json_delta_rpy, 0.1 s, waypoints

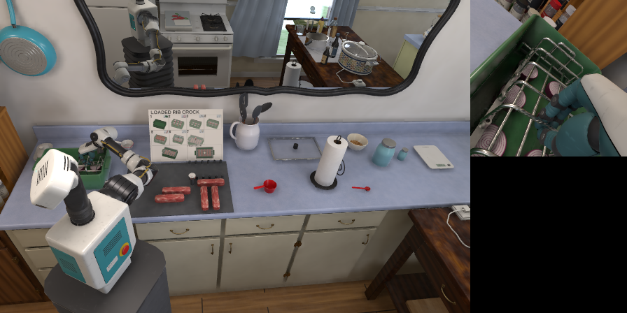R 512 -487 99, 13 7 -99, 86 49 15, 0, tips 15 42 124, 24 52 125, 7 52 125, -10 42 60, -21 40 54. Base. Camera -607 392 1312, 25 -71 -66, -92 -39 7

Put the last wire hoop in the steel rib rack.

{"arm": {"position": {"x": 0.0, "y": 0.0, "z": -0.1}, "rotation": {"roll": 0.4, "pitch": 0.1, "yaw": 0.5}, "grip": 0.01, "thumb": {"thumb_x": 0.2, "thumb_y": 2.6, "thumb_z": -0.8}, "index": {"index_x": -0.7, "index_y": -2.2, "index_z": -0.7}, "middle": {"middle_x": -0.1, "middle_y": -2.3, "middle_z": -1.4}, "ring": {"ring_x": -0.1, "ring_y": 0.2, "ring_z": -0.2}, "little": {"little_x": 0.3, "little_y": 0.0, "little_z": 0.0}}, "base": {"forward": 0.6, "left": 0.5, "turn_left": 0.0}}
